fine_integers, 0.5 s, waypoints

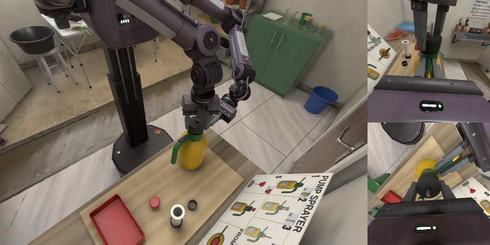R 531 -5 250, 0 0 -100, 53 85 0, 56. L 526 44 212, 8 -96 -25, -100 -8 0, 16. Base. Camera 801 -316 729, -48 44 -76, 62 78 7
53138,-491,25000,8727,30173,-24,5641,52640,4443,21206,14599,-13503,11269,1569,0,0,0

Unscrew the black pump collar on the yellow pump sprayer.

53015,-394,25002,12966,28626,-54,7141,52677,4382,21221,14625,-13500,11281,24,-3,5,-2
